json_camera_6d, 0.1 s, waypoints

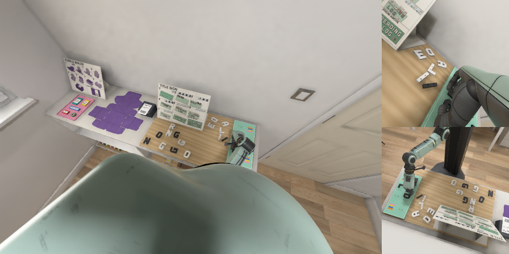R 310 114 951, 0 53 85, 23 -83 51, 27, tips 22 24 129, 22 88 130, 8 53 86, -13 49 76. Base. Head 41 58. Camera 937, 0 -52 -85
{"arm": {"position": [0.310, 0.114, 0.951], "rotation": [-0.974, -0.191, 0.122, 0.226, -0.828, 0.513], "gripper": 0.027, "thumb": [0.022, 0.024, 0.129], "index": [0.022, 0.088, 0.130], "middle": [0.008, 0.053, 0.086], "ring": [-0.013, 0.049, 0.076]}, "base": [0.000, 0.000, 0.000], "head": [0.708, 1.018]}

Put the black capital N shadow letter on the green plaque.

{"arm": {"position": [0.262, 0.112, 0.945], "rotation": [-0.994, -0.094, 0.056, 0.110, -0.845, 0.524], "gripper": 0.028, "thumb": [0.022, 0.024, 0.128], "index": [0.023, 0.088, 0.131], "middle": [0.008, 0.052, 0.089], "ring": [-0.013, 0.048, 0.080]}, "base": [0.001, 0.000, 0.000], "head": [0.703, 1.017]}
